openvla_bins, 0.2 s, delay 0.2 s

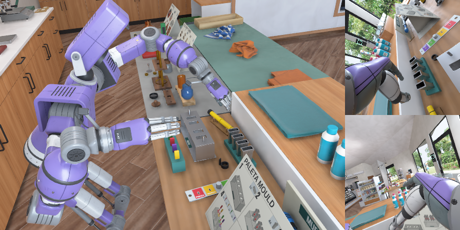R -39 29 804, 60 -4 80, 78 -20 -60, 96, tips 15 -12 123, 21 106 124, 4 106 125, -13 107 122. L 239 -41 1365, 44 64 63, -47 -43 77, 24, tips 15 -20 125, 15 -73 125, 6 -44 75, -10 -40 66. Base. Camera 926, -8 -85 -53

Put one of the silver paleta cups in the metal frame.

128 128 128 128 128 128 255 128 128 128 128 128 128 128 128 128 128 128 128 142 151 135 136 155 123 63 128 128 128 128 128 128 128 128 128 128 128 128 128 128 128
